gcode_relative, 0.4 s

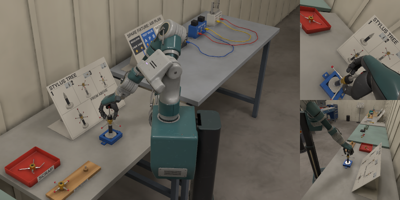R 333 -454 140, -1 1 -100, 96 -28 -1, 34, tips 15 23 124, 24 71 125, 6 72 125, -10 41 60, -22 40 54. Base. Camera 73 1217 1314, 3 -84 -54, -100 -4 1

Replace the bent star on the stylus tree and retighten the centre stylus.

G91 G1 X-1.2 Y-0.8 Z-0.2 A0.4 B-0.4 C47.0 S35.2
M100 (index) 0.0 1.3 0.0
M100 (ring) 0.1 -0.5 3.5
M100 (little) 0.0 -0.4 2.9
